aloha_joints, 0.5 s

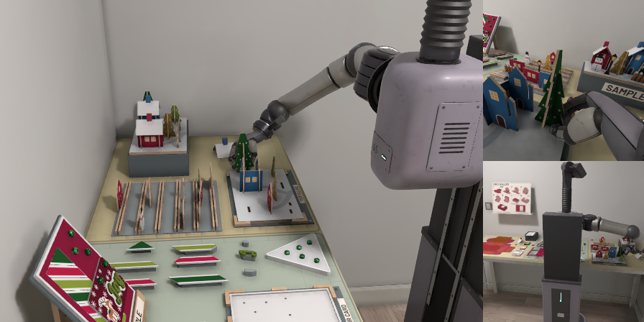R joints 101 107 42 79 -14 -47 -59, 314 -460 25, 9 62 -78, 99 -11 3, 15, tips 13 26 104, 20 53 106, 5 53 106, -8 34 55. Torso joints 796. Base. Camera 450 728 614, -10 -90 -43, -99 10 1
[1.756, 1.873, 0.725, 1.384, -0.247, -0.821, -1.036, 0.18, 0.013, 0.026, 0.104, 0.020, 0.053, 0.106, 0.005, 0.053, 0.106, -0.008, 0.034, 0.055, 0.796, 0.000, 0.000, 0.000]

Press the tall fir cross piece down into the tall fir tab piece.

[1.560, 1.952, 1.059, 1.517, -0.528, -0.758, -0.864, 0.18, 0.012, 0.025, 0.104, 0.020, 0.053, 0.105, 0.005, 0.052, 0.106, -0.008, 0.034, 0.055, 0.796, 0.000, 0.000, 0.000]
